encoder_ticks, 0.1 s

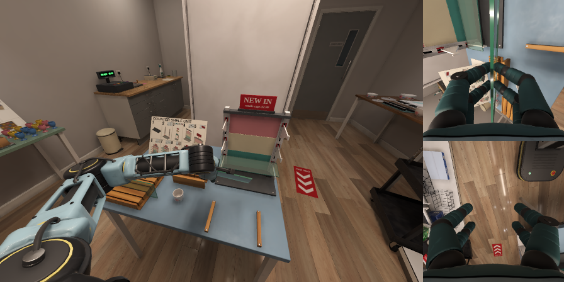R joints 97 133 -85 130 93 -101 -93, 201 -501 984, 0 0 -100, 0 100 0, 68, tips 19 -42 131, 19 42 131, -19 42 131, -19 -42 131. L joints 64 60 -63 129 43 -93 72, 508 242 990, 62 19 -77, -76 -13 -64, 0, tips 19 7 130, 19 -8 130, -19 -8 131, -19 7 130. Torso joints 677. Base. Head 28 32. Camera 131 42 1399, 75 40 -53, 47 -88 0
3152,3565,1079,3526,3103,901,988,68,19,-42,131,19,42,131,-19,42,131,-19,-42,131,2774,2731,1328,3513,2532,990,2862,0,19,7,130,19,-8,130,-19,-8,131,-19,7,130,677,0,0,2048,2367,2412

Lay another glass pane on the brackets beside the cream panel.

3152,3567,1078,3526,3103,902,986,68,19,-42,131,19,43,131,-19,43,131,-19,-43,131,2771,2595,1249,3491,2311,954,2941,0,19,-12,118,19,23,110,-19,24,109,-19,-23,110,677,0,0,2048,2367,2412
